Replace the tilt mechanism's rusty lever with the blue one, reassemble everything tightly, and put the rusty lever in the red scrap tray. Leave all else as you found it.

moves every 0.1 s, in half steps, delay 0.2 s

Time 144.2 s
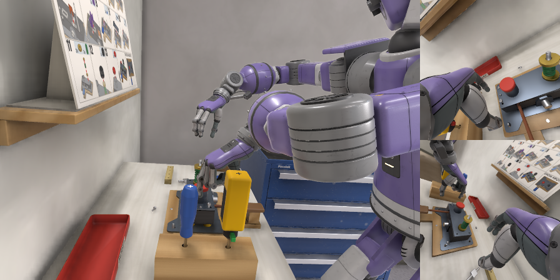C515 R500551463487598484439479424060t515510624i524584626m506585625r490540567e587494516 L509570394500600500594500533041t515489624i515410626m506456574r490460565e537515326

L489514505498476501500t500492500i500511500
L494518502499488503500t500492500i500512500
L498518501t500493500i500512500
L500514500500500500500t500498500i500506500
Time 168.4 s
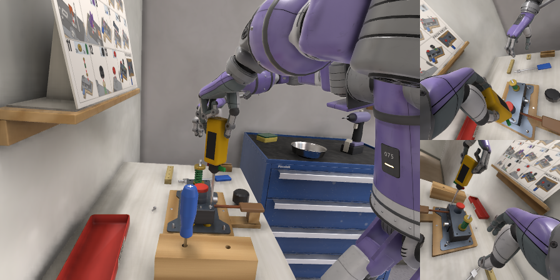C515 R500551463487598483439479423060t515510624i524584626m506584625r490540566e587495516 L507532396504600502576499435035t515479624i523428625m505428625r490457556e543487306

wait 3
L500502500
L500506500
L502512499
L502512499
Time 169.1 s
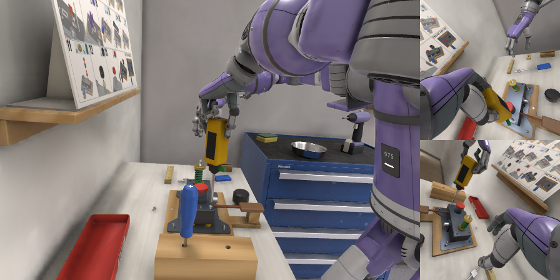C515 R500551463487598483439479423060t515510624i524584626m506584625r490540566e587495516 L507533397504600502576499435035t515479624i523428625m505428625r490457556e543487306

L500512500t503457482i498524492m500521492
L500516500
hold
L502514499
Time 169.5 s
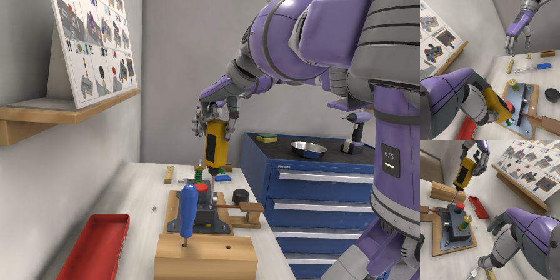C515 R501551463487598483439479423060t515510624i524584626m506584625r490540566e587494516 L507534397503600503576499435035t513478624i524429625m506428625r490457556e543488306

Lt508458482m499523491
Lt513458483i497521493
hold
Lt520457483i496519494
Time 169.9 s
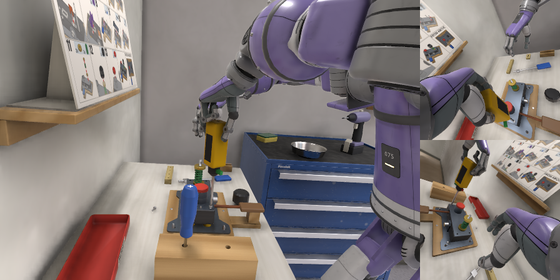C515 R501551463487598483439479423060t515510624i524584626m506584625r490540566e587495516 L507534397503600503576500435034t504478623i525432625m508426625r490457556e542488306

Lt523457482m497525490
Lt528457482m496526490
Lt531457482
hold
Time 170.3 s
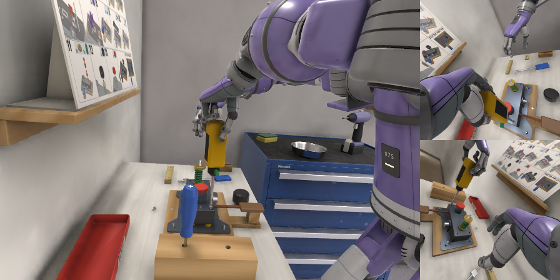C515 R501551463487598483439479423060t515510624i524584626m506584625r490540566e587495516 L508535397503600503575500433030t496476621i524435624m511426625r490457556e543489306

Lt534457482m494527489
hold
hold
Lm496525490
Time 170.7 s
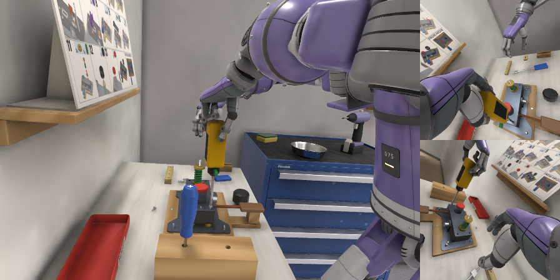C515 R500551463487598483439479423060t515510624i524584626m506584625r490540566e587495516 L508535398503600504573500432030t495476621i524436624m509426625r490457556e543489306

L496512493
hold
L497514495i497516494m495528488
hold
L498514494496490498500m496526490
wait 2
L497504495i496516494m495528488
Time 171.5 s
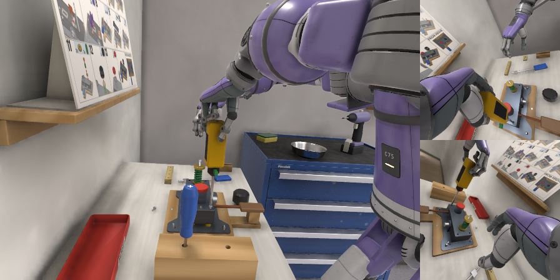C515 R501551463487598483439479423060t515510624i524584626m506584625r490540566e587495516 L508535398503600504573501431030t494477621i524436624m509426625r490457556e543489306

L497490495
L497474495
L497458495m496526490
L498448494t523459485i498516494m497524491
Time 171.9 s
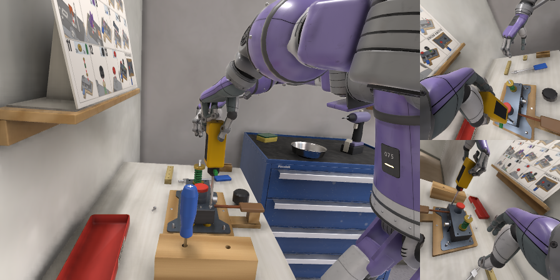C515 R500552463487598483439479423060t515510624i524584626m506584625r490540566e587495516 L508534398503600503573500431031t494477621i523436624m508426625r490457556e543489306

L498442494
L503466498t504456481i499523492m501520492
L498476501497494499500t502456481
L497482502
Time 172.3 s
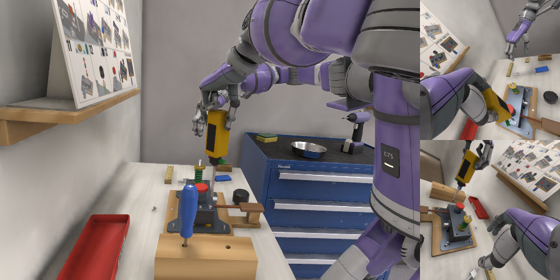C515 R500551463487598483440479423060t515510624i524584626m506584625r490540566e587494516 L508527397503600503575499434035t512479624i523430625m505428625r490457556e543485306

L500490500498498501500t506458483i497522493m498522492
hold
hold
Lt514461485i497519493m497524491
